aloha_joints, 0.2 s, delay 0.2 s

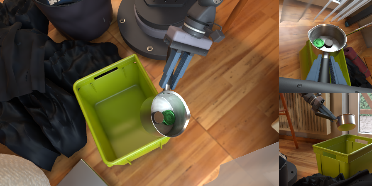R joints -24 20 132 84 -37 -89, 516 30 352, 64 -36 -68, 14 -82 56, 25. Torso joints 208. Camera 824 29 1049, -36 -11 -93, -9 99 -8
[-0.427, 0.358, 2.298, 1.463, -0.638, -1.558, 0.19, 0.208]

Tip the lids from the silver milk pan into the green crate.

[-0.339, 0.426, 2.200, 1.636, -0.763, -1.964, 0.00, 0.208]
